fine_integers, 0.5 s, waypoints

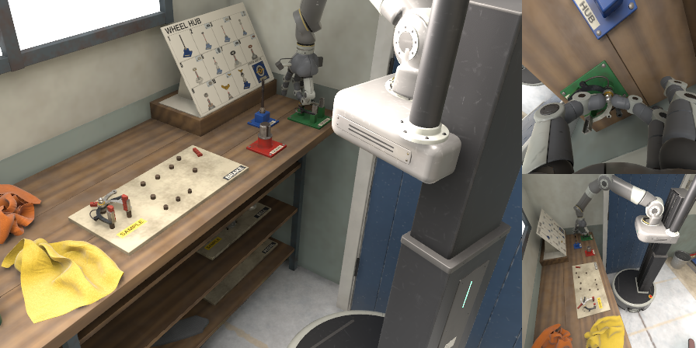R 672 -233 62, 0 0 -100, 94 -34 0, 7, tips 0 -17 158, 30 95 176, 0 14 160, -30 95 176. Base. Camera -490 849 768, 66 -52 -54, -61 -80 2
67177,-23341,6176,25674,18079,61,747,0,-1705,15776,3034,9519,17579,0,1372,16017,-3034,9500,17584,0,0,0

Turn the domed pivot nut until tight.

67061,-23352,6066,25642,18141,51,1720,0,-2148,15769,3034,9775,17474,0,1913,16000,-3034,9785,17432,1,0,-2
